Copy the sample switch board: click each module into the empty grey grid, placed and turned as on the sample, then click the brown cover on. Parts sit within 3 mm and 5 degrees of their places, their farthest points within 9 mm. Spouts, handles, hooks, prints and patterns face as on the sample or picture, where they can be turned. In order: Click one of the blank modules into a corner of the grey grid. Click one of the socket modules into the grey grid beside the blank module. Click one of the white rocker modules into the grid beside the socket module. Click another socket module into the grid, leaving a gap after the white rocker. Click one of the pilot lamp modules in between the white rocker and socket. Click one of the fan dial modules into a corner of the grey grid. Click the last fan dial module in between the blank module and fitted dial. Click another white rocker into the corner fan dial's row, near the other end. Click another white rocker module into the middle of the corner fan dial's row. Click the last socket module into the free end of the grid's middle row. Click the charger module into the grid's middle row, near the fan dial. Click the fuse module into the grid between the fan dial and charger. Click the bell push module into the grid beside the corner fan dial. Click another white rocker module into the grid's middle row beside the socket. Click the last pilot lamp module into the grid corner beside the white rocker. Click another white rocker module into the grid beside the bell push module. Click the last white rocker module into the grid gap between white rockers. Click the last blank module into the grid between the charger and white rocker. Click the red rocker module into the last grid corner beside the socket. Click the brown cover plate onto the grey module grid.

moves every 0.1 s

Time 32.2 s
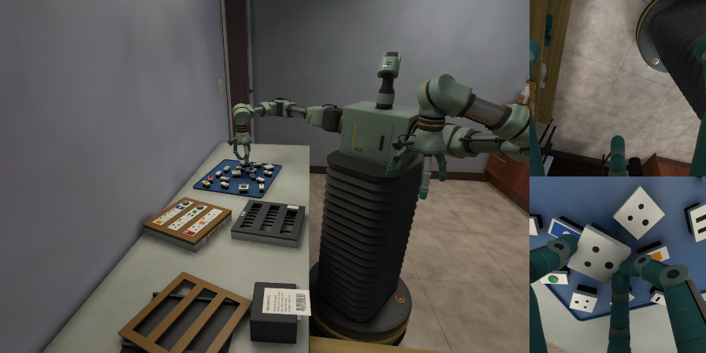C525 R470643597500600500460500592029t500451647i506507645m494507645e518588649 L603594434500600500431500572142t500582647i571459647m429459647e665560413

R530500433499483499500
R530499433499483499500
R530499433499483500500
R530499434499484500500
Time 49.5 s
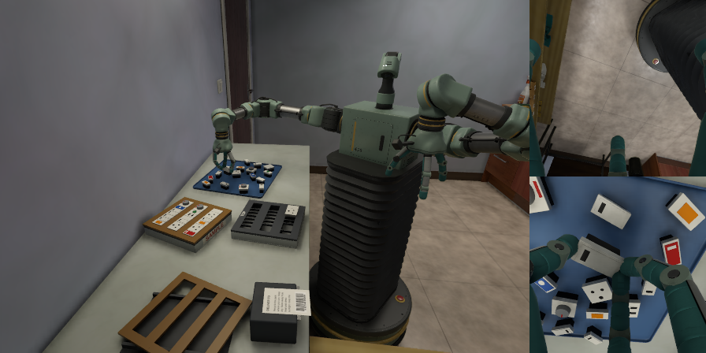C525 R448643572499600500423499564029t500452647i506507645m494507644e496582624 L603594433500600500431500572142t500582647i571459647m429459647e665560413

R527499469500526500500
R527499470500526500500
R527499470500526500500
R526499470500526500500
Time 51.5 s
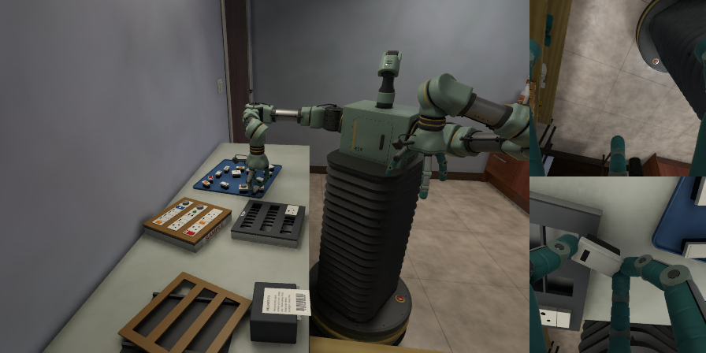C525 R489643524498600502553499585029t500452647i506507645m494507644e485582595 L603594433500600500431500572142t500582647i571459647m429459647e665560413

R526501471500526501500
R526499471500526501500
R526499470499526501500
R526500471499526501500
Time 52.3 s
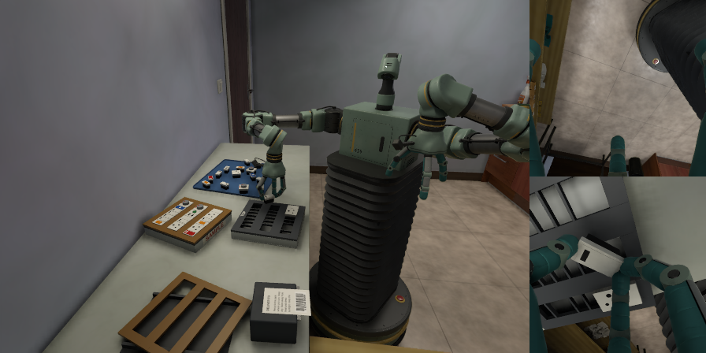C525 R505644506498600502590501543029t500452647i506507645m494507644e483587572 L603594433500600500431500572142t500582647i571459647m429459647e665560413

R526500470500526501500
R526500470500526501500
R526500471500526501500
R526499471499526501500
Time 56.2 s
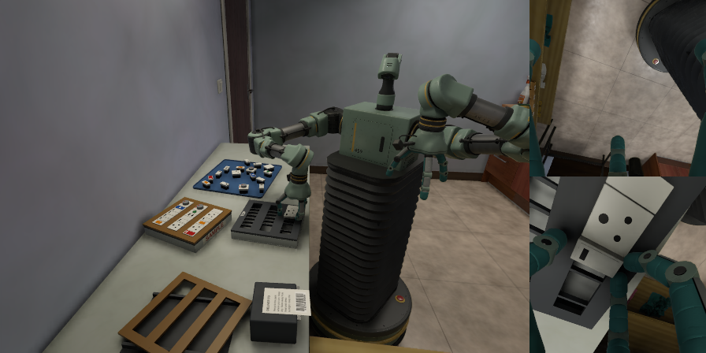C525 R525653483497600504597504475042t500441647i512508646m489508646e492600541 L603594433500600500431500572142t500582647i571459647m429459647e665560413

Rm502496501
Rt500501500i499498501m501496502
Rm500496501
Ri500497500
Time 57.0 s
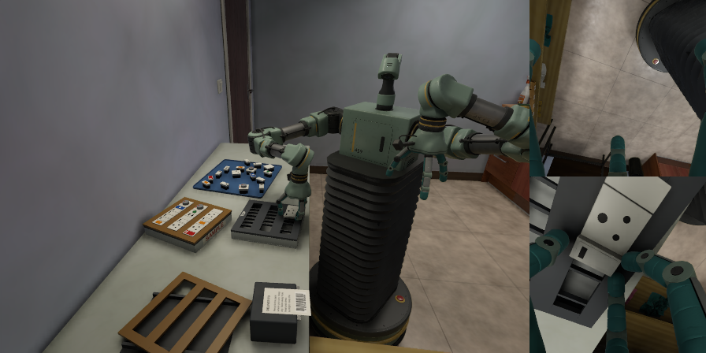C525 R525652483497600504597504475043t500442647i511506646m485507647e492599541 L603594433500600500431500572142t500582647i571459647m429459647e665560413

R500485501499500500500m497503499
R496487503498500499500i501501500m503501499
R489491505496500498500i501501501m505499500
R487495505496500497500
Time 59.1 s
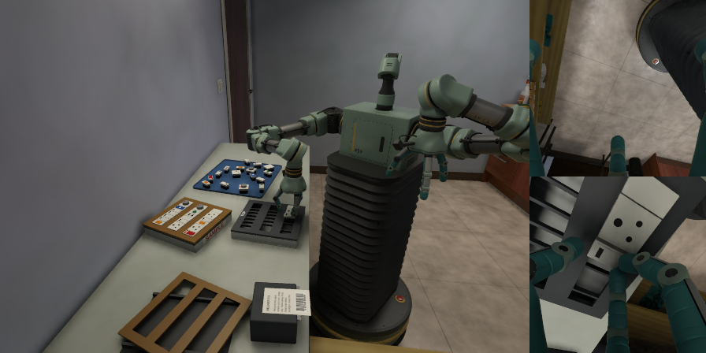C525 R521649484499600500597501474023t500459647i508504646m492504646e489598546 L603594433500600500431500572142t500582647i571459647m429459647e665561413

Rt500515500
Rt500513499
hold
hold
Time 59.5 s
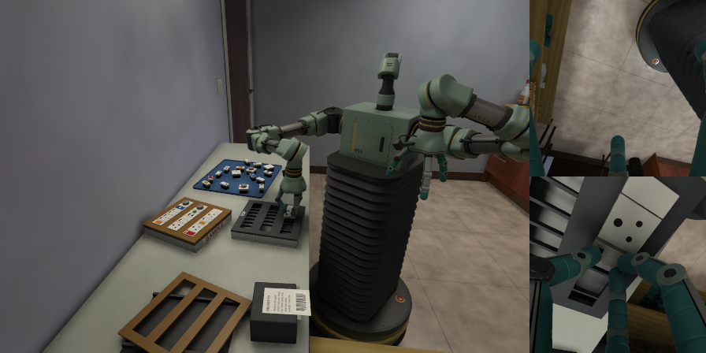C525 R521649484499600500597501474013t500474647i508504647m493504647e489598546 L603594433500600500431500572142t500582647i571459647m429459647e665561413

hold
R501503501
R501507500
R502511501
R501513501
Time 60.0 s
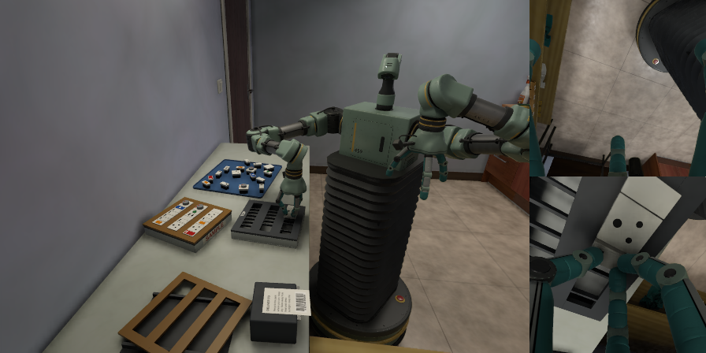C525 R521650484499600500597501474012t500475646i508504646m493504647e490599546 L603594433500600500431500572142t500582647i571459647m429459647e665560413

R501518502500499499500i499500500
R501522502i498501500
R501521502t500501500i497501501
Rt500502500i497502501m500501501
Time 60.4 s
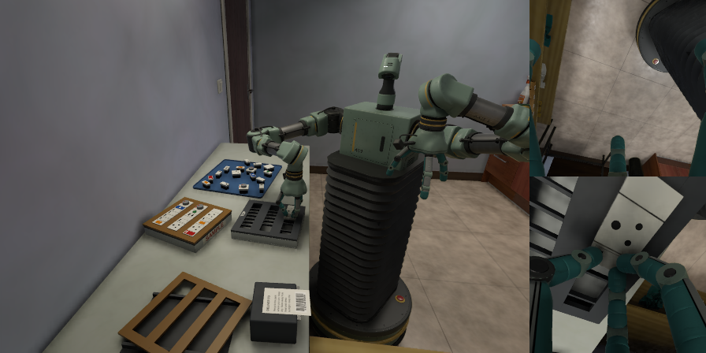C525 R522652484499600499597501475012t500475646i507503646m493503646e490600546 L604594434500600500431500572142t500582647i571459647m429459647e665561413

R500519503501500499500t500504501i496503502m500502502
Rt500505500i495504501m500503502
hold
hold
R500506502
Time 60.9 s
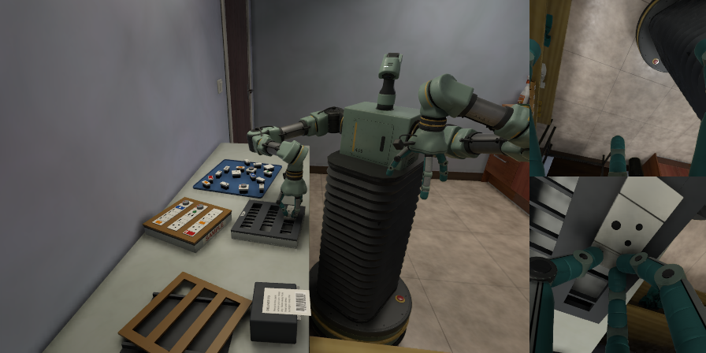C525 R522652484499600499597501475011t500475647i507503647m493503647e490600546 L604594433500600500431500572142t500582647i571459647m429459647e665561413

R499493504
R495479513501498499500t500498500i500501500m501501500
R490468525500496500500i502502499
R484468542499493500500t500497500i502499499m501499499
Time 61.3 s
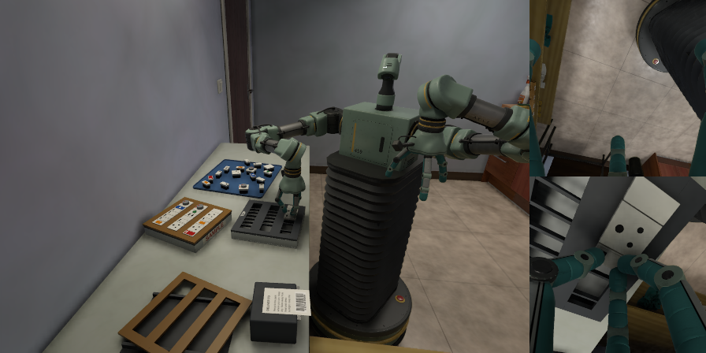C525 R520648486500600501597500477012t500476647i507505647m492505647e488597549 L603594432500600501431500572142t500582647i571459647m429459647e665561413

R478478555499491500500
R474490563500490500500i499499500
R471496566500489500500
R470499566500489500500
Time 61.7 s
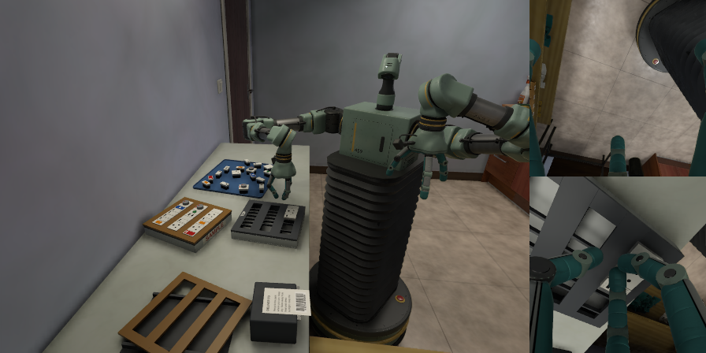C525 R512643504500600499599500487012t500475646i507504647m493504647e484592568 L604594433500600500431500572142t500582647i571459647m429459647e666560413

R470499567500488500500
R471499566501488500500
R472498567501488500500
R472498567501489500500
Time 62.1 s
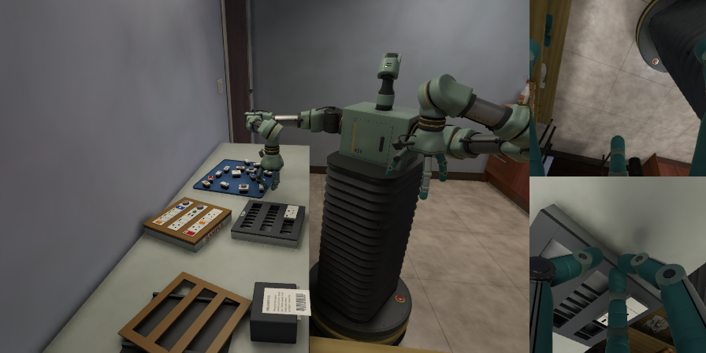C525 R502643525500600500600500500012t500475646i507504647m492504647e485590593 L603594433500600500431500572142t500582647i571459647m429459647e665561413

R472499567500489500500
R472499567500489500500
R474499567500488500500
R478499569500488500500
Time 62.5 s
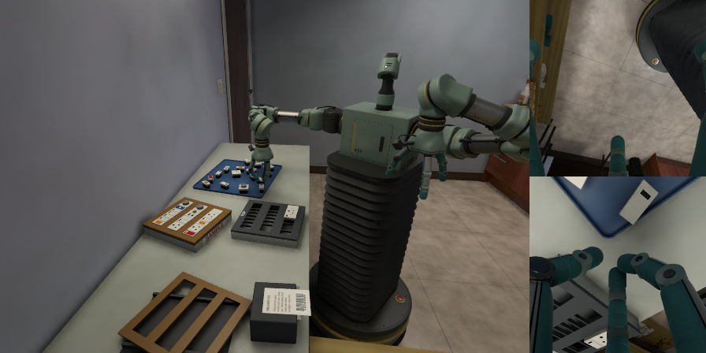C525 R492643546500600499599500512012t500475646i507504647m492504647e492588617 L603594433500600500431500572142t500582647i571459647m429459647e665561413

R485499570501488500500
R493499571501488501500
R501499571501488501500
R509499571500488501500
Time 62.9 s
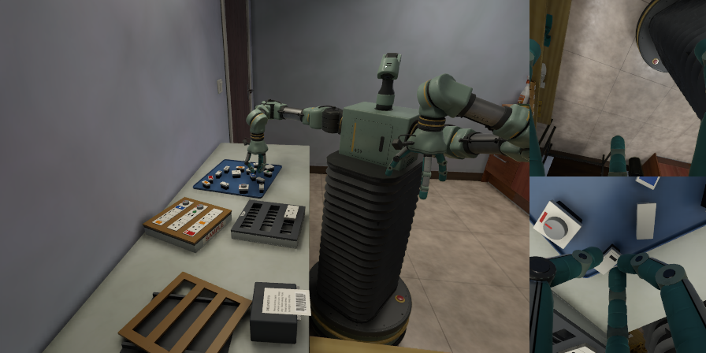C525 R488643568500600500597500525012t500475646i507504647m492504647e505587637 L603594433500600500431500572142t500582647i571459647m429459647e665561413

R516499570500488500500
R523498569500488500500e562497549
R528498567501489500500e565497544
R531499565501489500500
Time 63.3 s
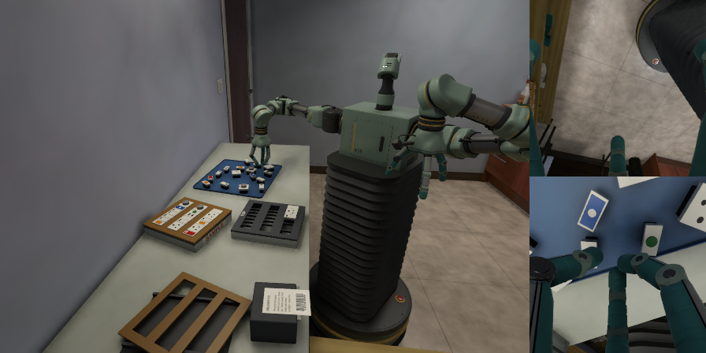C525 R493643591500600499593500538012t500475646i507504647m492504647e525586654 L603594434500600500431500572142t500582647i571459647m429459647e665561413

R533500564501490500500
R533505562500490500500
R532511558500491500500e571495523
R525519544500493500500
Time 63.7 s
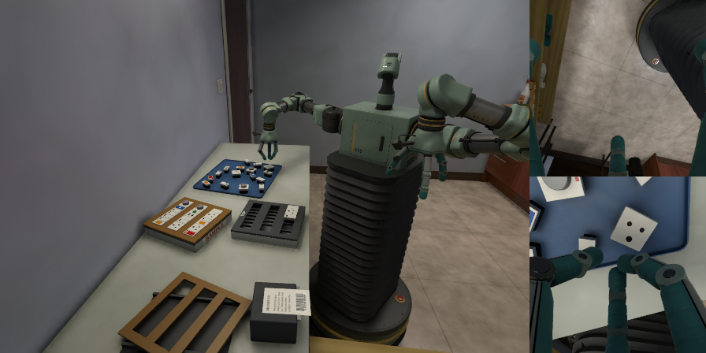C525 R503644611500600499588500548012t500475646i507504647m492504647e548583665 L603594434500600500431500572142t500582647i571459647m429459647e665560413

R516522529500495500500
R508518514
hold
hold
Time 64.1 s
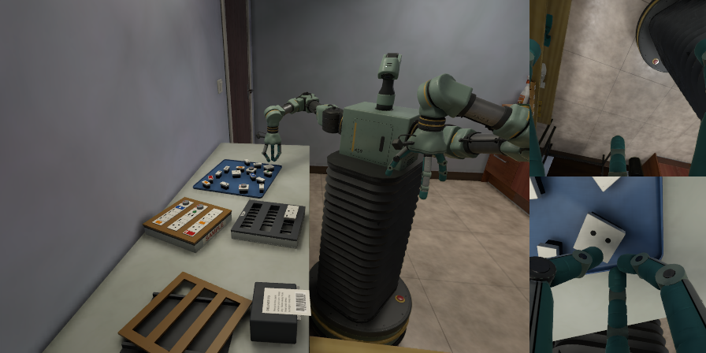C525 R507650618500600499586500551012t500475646i507504647m492504647e557584667 L603594433500600500431500572142t500582647i571459647m429459647e665561413

hold
hold
hold
R501499501
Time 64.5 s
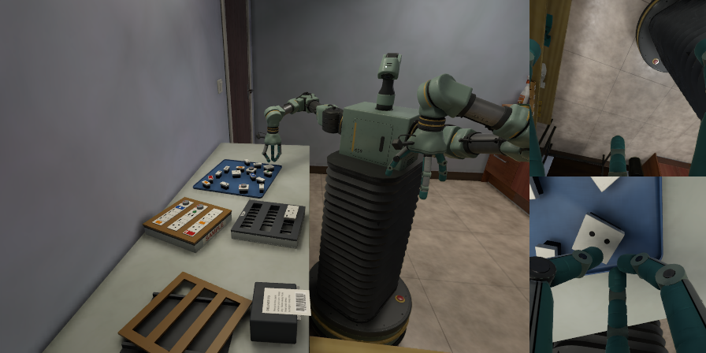C525 R507651618500600499586500551012t500475646i507504647m492504647e557584667 L603594433500600500431500572142t500582647i571459647m429459647e665561413

Rt500484501i503502500m497502500
Rt500480503
Rt500480502
Rt500481500m499501500
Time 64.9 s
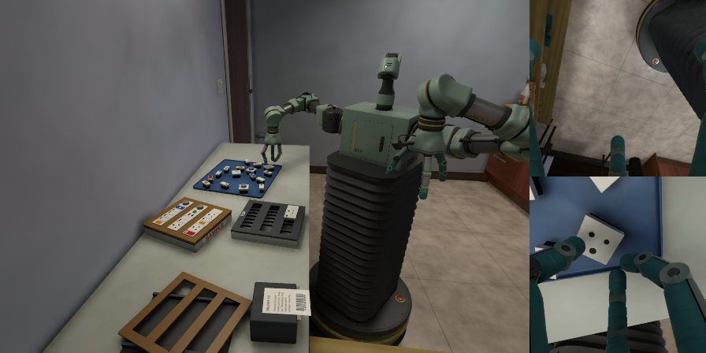C525 R507651618500600499586500551030t500455649i510506647m490506647e557584667 L603594433500600500431500572142t500582647i571459647m429459647e665561413

Rt500484498
Rt500488498
hold
hold
hold
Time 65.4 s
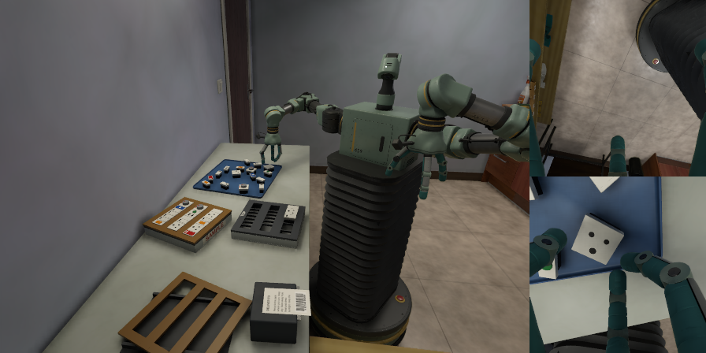C525 R507651618500600499586500551040t500440647i510506647m490506647e557584667 L603594433500600500431500572142t500582647i571459647m429459647e665561413

hold
hold
hold
R501498499
hold
hold
R502499500
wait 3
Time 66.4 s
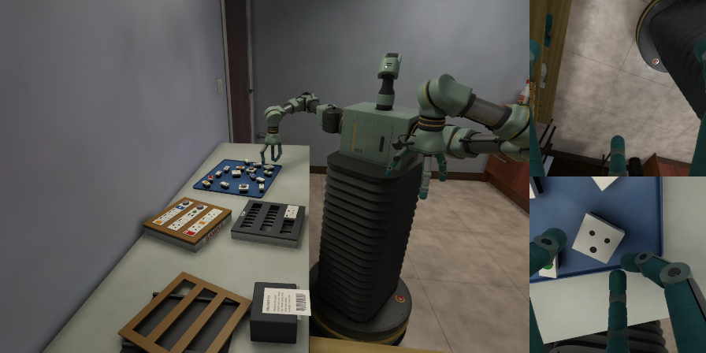C525 R507651618500600499586500551040t500440647i510506647m490506647e557584667 L603594433500600500431500572142t500582647i571459647m429459647e665561413

R501509500501499500500e495497500
R501518501e494499499
R501524501e493504499
R502524501
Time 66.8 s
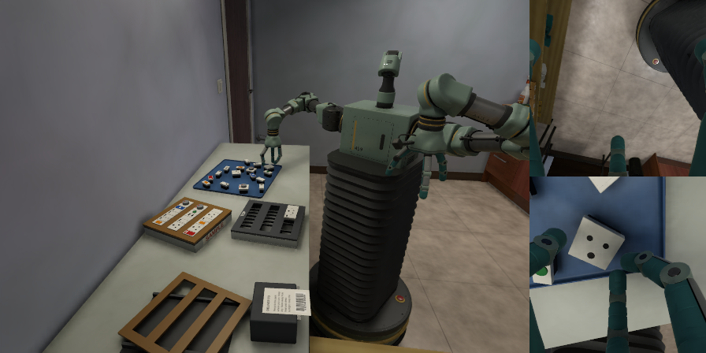C525 R507655618500600500585500552040t500440647i510506647m490506647e556584667 L603594433500600500431500572142t500582647i571459647m429459647e665560413

R502515500
R501507500
hold
hold
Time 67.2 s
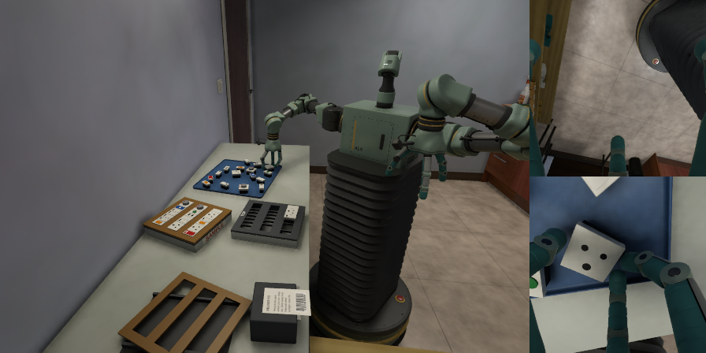C525 R507659618500600500585500552040t500440647i510506647m490506647e555586667 L603594433500600500431500572142t500582647i571459647m429459647e665560413

hold
Rt500513500i492495496m508495496
Rt500522500i489493493m511493493
Rt500521499i490494493m510494493
Rt500522497i488492491m512492491
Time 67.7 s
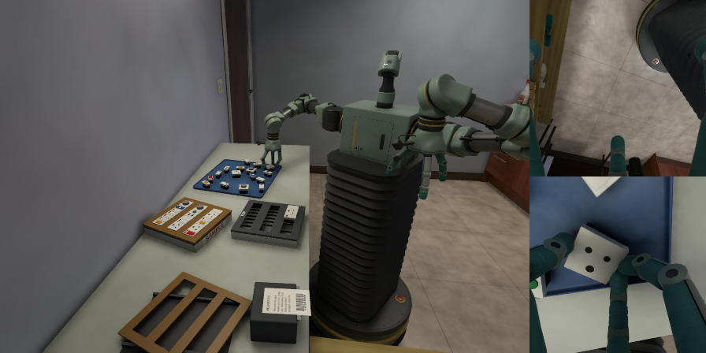C525 R507659618500600500585500552029t500449647i506505645m494505645e555586667 L603594433500600500431500572142t500582647i571459647m429459647e665560413

Rt500525496
hold
Ri489490492m511490492
Rt500522496i489489492m511489492
Rm511488492
hold
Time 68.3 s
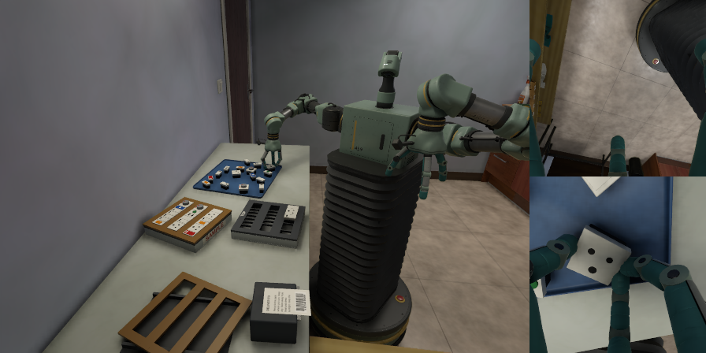C525 R507659618500600500585500552029t500452647i506507645m494507645e555586667 L603594433500600500431500572142t500582647i571459647m429459647e665560413

hold
R501485500
R500470499
R496456492500502500500
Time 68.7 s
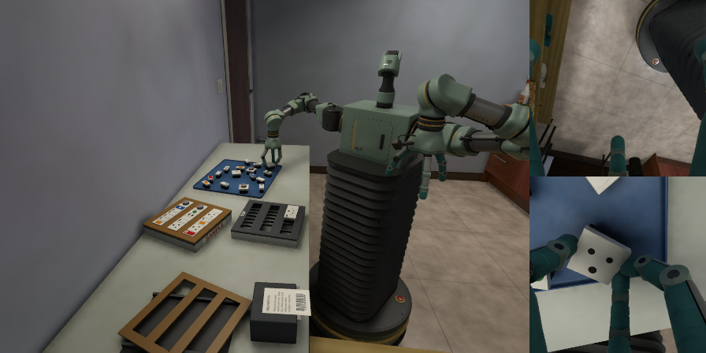C525 R507654618500600500585500552029t500452647i506507645m494507645e556584667 L603594434500600500431500572142t500582647i571459647m429459647e665560413

R490452483500506500500e480489495
R480462467500512500500e457499489
R470476454500518500500e438506481
R463488443500522500500e424508472
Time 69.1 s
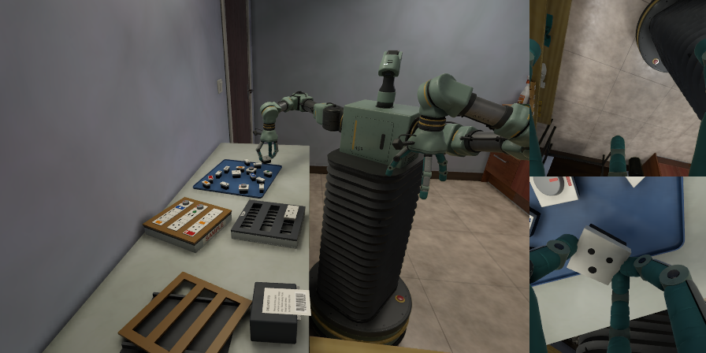C525 R500643608500600500592500540029t500452647i506507645m494507645e546583664 L603594433500600500431500572142t500582647i571459647m429459647e665560413

R461495438500524500500e420509465
R464498435500525500500
R469498434500525501500
R477499434500525501500
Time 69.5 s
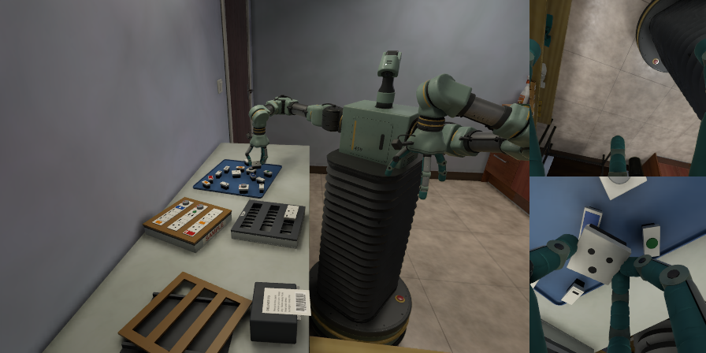C525 R489643587501600501599499514029t500452647i506507645m494507645e522585652 L603594433500600500431500572142t500582647i571459647m429459647e665560413

R483499433500526501500
R489499433500526500500
R494499432500526500500
R499499432500526500500
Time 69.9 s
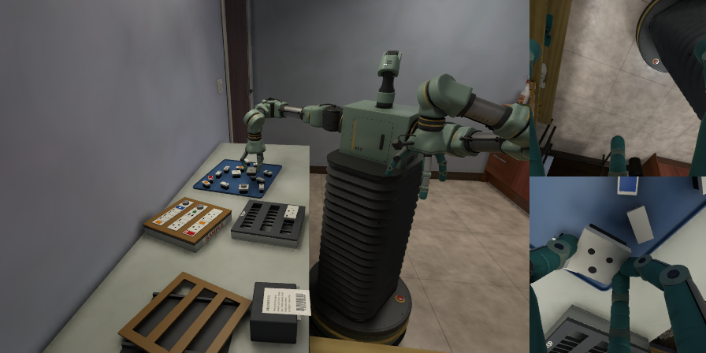C525 R485643565501600501599499486029t500452647i506507645m494507645e504585635 L603594433500600500431500572142t500582647i571459647m429459647e665560413

R503499433500526501500
R507499433500526501500
R510499433500526500500e466501436
R512499433500526500500e471503433
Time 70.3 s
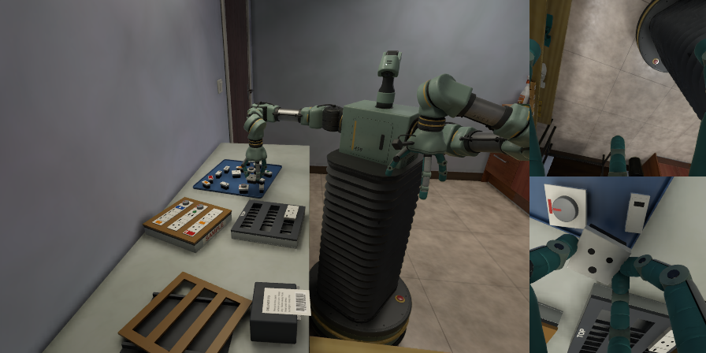C525 R487643544501600502591500459029t500452647i506507645m494507645e492586616 L603594433500600500431500572142t500582647i571459647m429459647e665560413

R513499433500526500500
R514499433500526501500
R514499433500526501500
R515499433500526501500
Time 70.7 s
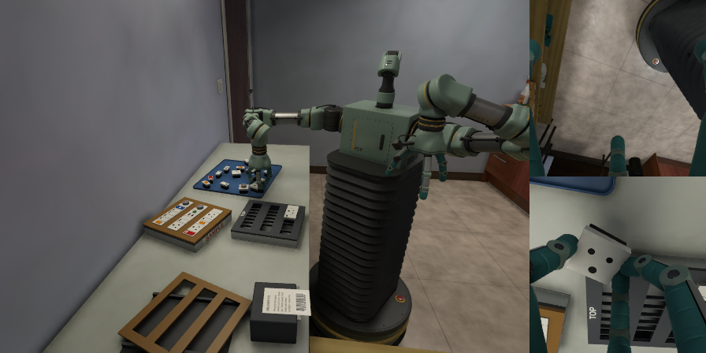C525 R492643522501600502576501435029t500452647i506507645m494507645e485588594 L603594433500600500431500572142t500582647i571459647m429459647e665560413

R514499433500526500500
R514499433500526500500
R514499433500526500500
R514499433500526501500
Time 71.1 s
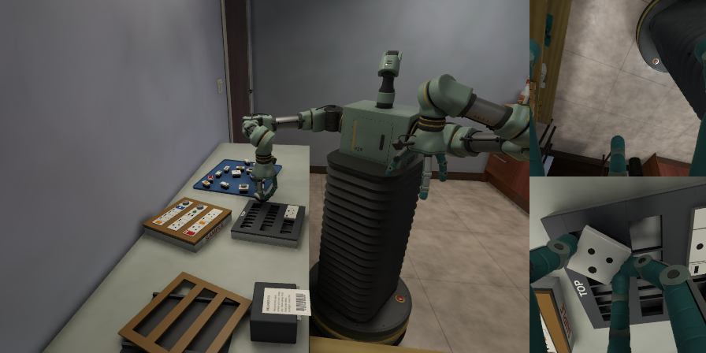C525 R496643501501600502554501416029t500452647i506507645m494507645e484591571 L603594433500600500431500572142t500582647i571459647m429459647e666560413

R514500434500526501500
R514500434500526501500
R514500434499526501500
R513499434499525501500
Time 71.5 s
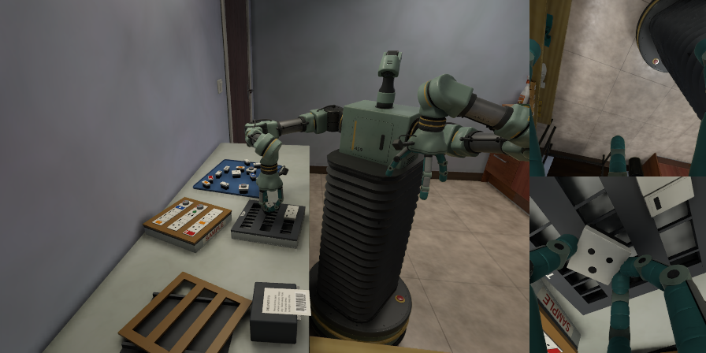C525 R501644479501600502528502404029t500452647i506507645m494507645e488592550 L603594433500600500431500572142t500582647i571459647m429459647e666560413

R513499434500525501500
R513499434500526501500
R513499434500526501500
R513499435500526501500
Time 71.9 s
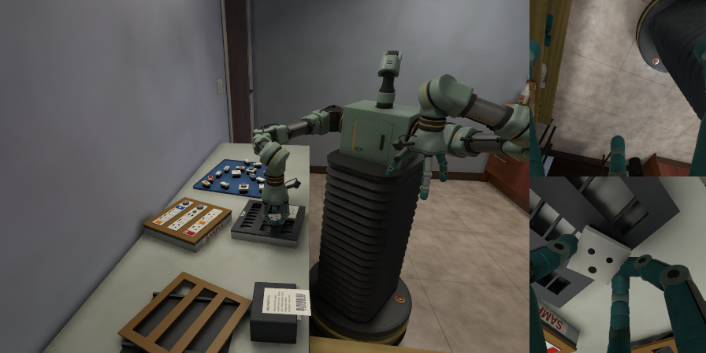C525 R505644458501600503500503400029t500452647i506507645m494507645e498592529 L603594433500600500431500572142t500582647i571459647m429459647e666560413

R513499437499524501500
R511499446499521501500
R509499459499516501500
R505498476499510501500
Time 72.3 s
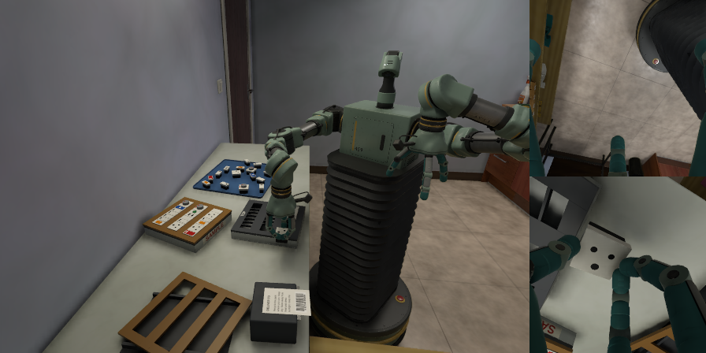C525 R509644440501600503477503403028t500453647i506507645m494507645e512591511 L604594433500600500431500572142t500582647i571459647m429459647e666560413

hold
hold
R500499501
R500499502500500500500
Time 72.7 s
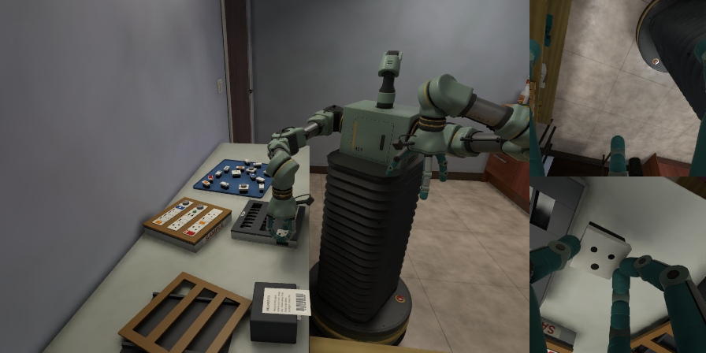C525 R509644438501600502474502403028t500453647i506507645m494507645e516590508 L603594433500600500431500572142t500582647i571459647m429459647e665560413

hold
hold
R501498502
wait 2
R501498504
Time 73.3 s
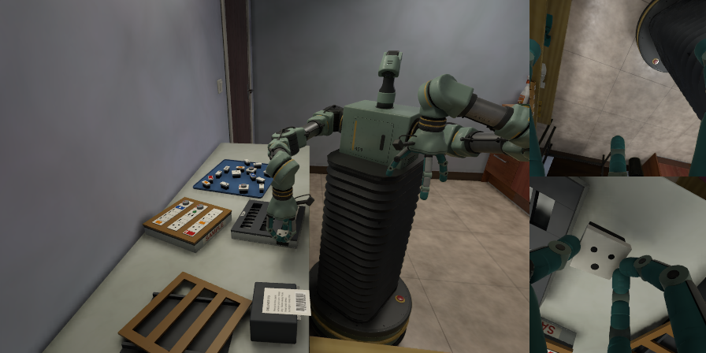C525 R509644438501600502475503403028t500453647i506507645m494507645e516590508 L603594433500600500431500572142t500582647i571459647m429459647e665560413

hold
hold
hold
hold
B497498500
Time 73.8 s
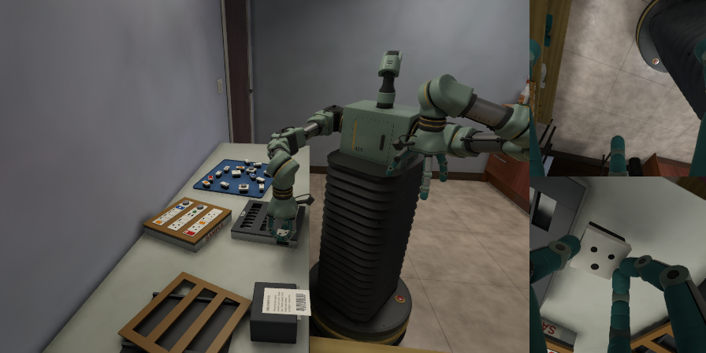C525 R509644439501600502475503403028t500453647i506507645m494507645e515590508 L603594433500600500431500572142t500582647i571459647m429459647e665560413

B487490501
B473480501
B462472502
R501494510 B457469502
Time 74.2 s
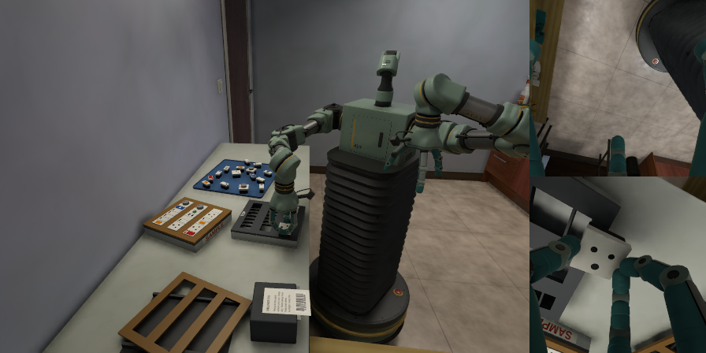C525 R512644452501600503475503403028t500453647i506508645m494507645e516590520 L606594447500600500431500572142t500582647i571459647m429459647e668559424

B459470502
B467475501
B480485501
hold
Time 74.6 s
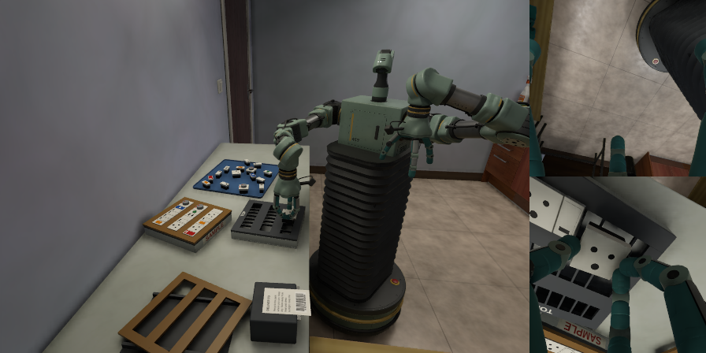C525 R515643469501600502475502403028t500453647i506508645m494507645e521590535 L609593464500600500430500572142t500582647i571459647m429459647e671560441

hold
hold
hold
hold
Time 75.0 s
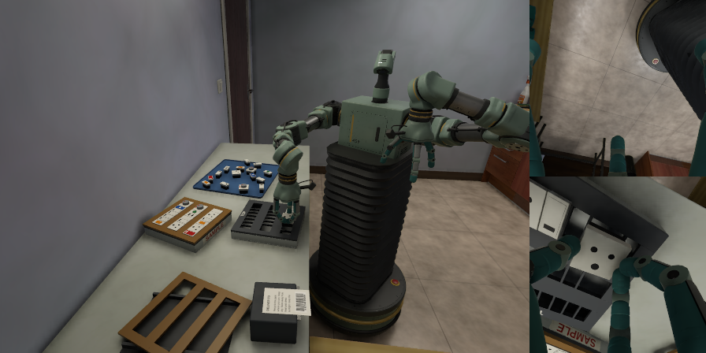C525 R515644465501600503475503403028t500453647i506508645m494507645e521590535 L609594460500600501430499572142t500582647i571459647m429459647e671560441

hold
hold
hold
hold
